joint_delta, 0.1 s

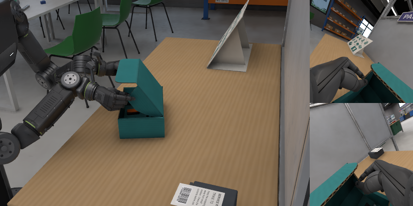R joints 19 17 -42 116 142 77 -43, 564 -102 148, 88 36 -31, 38 -92 0, 0, tips 16 35 103, 13 47 106, 5 38 53, -9 36 47, -19 35 42. L joints 14 13 -36 117 -41 -72 132, 561 107 147, 88 -37 -30, -39 -92 0, 0, tips 14 -33 104, 14 -45 106, 5 -38 53, -9 -36 47, -18 -35 42. Torso joints 682. Base. Camera 686 -1084 664, -4 88 -48, 100 2 -4

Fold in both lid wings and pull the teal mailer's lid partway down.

R437488517495458444511500t502523487i507470483m500500500r500500500l500500500 L451498508492474547518500t503475488i505528484m500500500r500501500l500500501 B500500500
